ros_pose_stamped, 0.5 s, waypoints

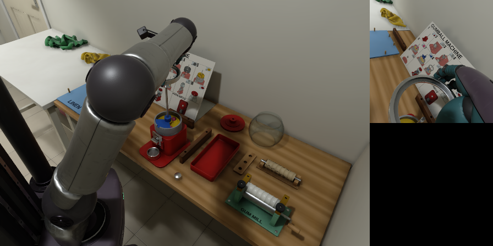R 328 416 362, -24 8 -97, 17 98 4, 96, tips 16 -20 118, 21 113 119, 5 111 125, -13 106 122, -28 104 103. Base. Camera 264 -356 823, 13 73 -67, 98 -18 0
pose: {position: {x: 0.3275, y: 0.4159, z: 0.3624}, orientation: {x: -0.083, y: -0.988, z: -0.032, w: 0.124}}
gripper: {position: 0.0960}
thumb: {thumb_x: 0.0157, thumb_y: -0.0198, thumb_z: 0.1185}
index: {index_x: 0.0214, index_y: 0.1126, index_z: 0.1195}
middle: {middle_x: 0.0050, middle_y: 0.1111, middle_z: 0.1245}
ring: {ring_x: -0.0131, ring_y: 0.1060, ring_z: 0.1222}
little: {little_x: -0.0282, little_y: 0.1037, little_z: 0.1027}
base: {forward: 0.0000, left: 0.0000, turn_left: 0.000}

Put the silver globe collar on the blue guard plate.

pose: {position: {x: 0.3334, y: 0.4111, z: 0.3402}, orientation: {x: -0.056, y: -0.989, z: -0.044, w: 0.129}}
thumb: {thumb_x: 0.0145, thumb_y: -0.0150, thumb_z: 0.1198}
index: {index_x: 0.0209, index_y: 0.1083, index_z: 0.1216}
middle: {middle_x: 0.0063, middle_y: 0.1023, middle_z: 0.1259}
ring: {ring_x: -0.0130, ring_y: 0.1039, ring_z: 0.1228}
little: {little_x: -0.0281, little_y: 0.1029, little_z: 0.1025}
